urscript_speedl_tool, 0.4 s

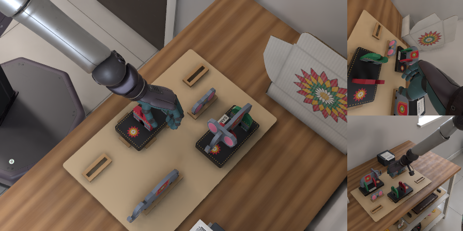R 32 1179 522, 10 91 -41, 95 3 31, 24, tips 15 27 124, 21 66 126, 4 66 125, -13 67 122, -28 68 109. Camera 1318, 5 91 42, 100 -5 0

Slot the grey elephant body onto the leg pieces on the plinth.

speedl(in_tool([-0.090, -0.019, 0.045, 0.29, 0.02, 0.64]), a=5)
rq_move(192)
set_thumb([0.000, 0.000, 0.000])
set_index([0.000, 0.000, 0.000])
set_middle([0.000, 0.000, 0.000])
set_ring([0.000, 0.000, 0.000])
set_little([0.000, 0.000, 0.000])
